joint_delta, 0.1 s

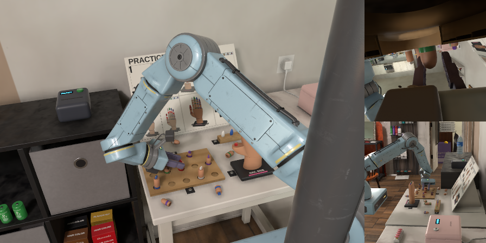R joints -24 58 24 97 -91 112 -47, 471 182 37, -1 -86 -51, 100 0 -1, 28. Torso joints 472. Base. Camera -216 359 608, 83 -23 -51, -28 -96 -3

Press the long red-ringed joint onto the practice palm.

R499494503504502500504500 B500500500
